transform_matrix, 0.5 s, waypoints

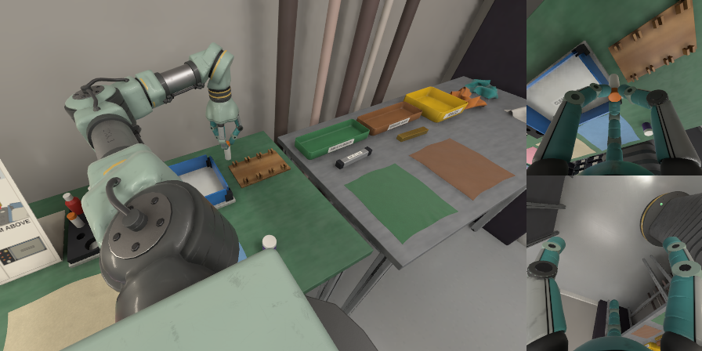R 263 -536 341, 0 0 -100, 0 100 0, 142, tips 0 -82 147, 71 41 147, -71 41 147. L 248 667 155, -1 0 -100, 100 -1 -1, 14, tips 0 15 146, 12 -7 146, -14 -8 146. Base. Head 62 45. Camera 65 75 618, 33 62 -71, 88 -47 0
right matrix: -1.000 0.001 -0.001 0.263 0.001 1.000 -0.001 -0.536 0.001 -0.001 -1.000 0.341; gripper: 0.142; thumb: 0.000 -0.082 0.147; index: 0.071 0.041 0.147; middle: -0.071 0.041 0.147
left matrix: 0.012 1.000 -0.008 0.248 1.000 -0.012 -0.002 0.667 -0.002 -0.008 -1.000 0.155; gripper: 0.014; thumb: 0.000 0.015 0.146; index: 0.012 -0.007 0.146; middle: -0.014 -0.008 0.146
base: 0.000 0.000 0.000
head: 1.081 0.784

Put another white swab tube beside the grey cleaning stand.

right matrix: -1.000 0.000 -0.001 0.265 0.000 1.000 0.000 -0.536 0.001 0.000 -1.000 0.341
left matrix: 0.012 1.000 -0.009 0.249 1.000 -0.012 -0.002 0.667 -0.002 -0.009 -1.000 0.155; gripper: 0.000; thumb: 0.000 0.005 0.141; index: -0.001 0.001 0.138; middle: -0.001 -0.001 0.138
base: -0.138 -0.021 -0.005
